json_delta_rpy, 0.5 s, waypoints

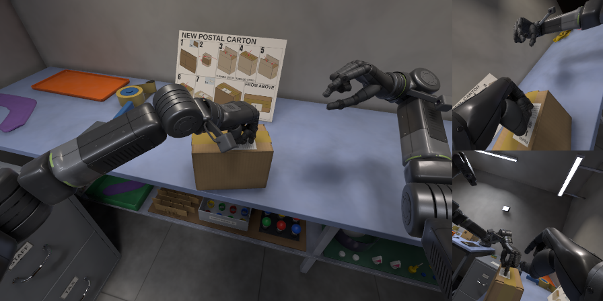R 541 -286 1066, -14 87 -48, 10 49 86, 8, tips 15 30 124, 15 64 125, 6 44 74, -10 40 66, -21 39 60. L 546 -115 959, 21 -32 -92, -49 78 -38, 0, tips 21 -44 80, 17 -48 124, 6 -44 74, -10 -40 66, -22 -39 60. Base. Head -6 36. Camera 141 -11 1306, 73 -8 -68, -10 -99 1

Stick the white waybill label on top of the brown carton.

{"right": {"position": {"x": 0.3, "y": 0.0, "z": 0.0}, "thumb": {"thumb_x": 0.3, "thumb_y": 0.4, "thumb_z": -0.5}, "index": {"index_x": 0.2, "index_y": -0.8, "index_z": 0.2}, "middle": {"middle_x": -0.1, "middle_y": 0.0, "middle_z": 0.1}, "ring": {"ring_x": 0.0, "ring_y": 0.1, "ring_z": 0.0}, "little": {"little_x": 0.2, "little_y": -0.1, "little_z": 0.0}}, "left": {"position": {"x": 2.6, "y": 55.4, "z": 56.9}, "rotation": {"roll": 0.3, "pitch": 0.2, "yaw": 0.0}, "thumb": {"thumb_x": 0.0, "thumb_y": -0.1, "thumb_z": 0.0}, "index": {"index_x": 0.0, "index_y": 0.1, "index_z": 0.3}, "middle": {"middle_x": 0.0, "middle_y": 0.0, "middle_z": -0.1}, "ring": {"ring_x": -0.2, "ring_y": 0.1, "ring_z": 0.6}, "little": {"little_x": 0.1, "little_y": 0.0, "little_z": -0.1}}}
